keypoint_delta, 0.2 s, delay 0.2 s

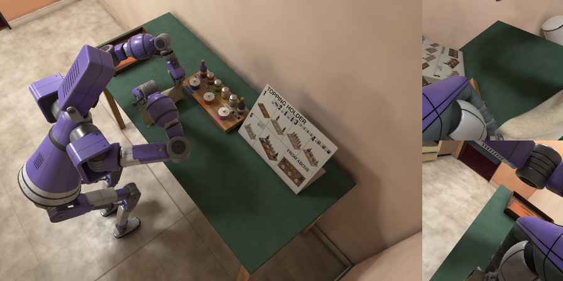R -351 1238 968, -1 100 1, -61 -1 79, 0, tips 14 38 124, 17 52 126, 7 45 63, -10 43 55. L -187 1238 1090, 0 100 -1, -61 1 79, 0, tips 15 -38 125, 17 -52 126, 7 -45 63, -10 -43 56. Base. Camera 1367, -1 85 52, 100 1 0

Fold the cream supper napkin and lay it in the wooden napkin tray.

R520473473501500500501500500t502512496i502487495m500499500r500499501 L520475472503499500503499500t501484494i502512495m500501500r500501500 B500500500
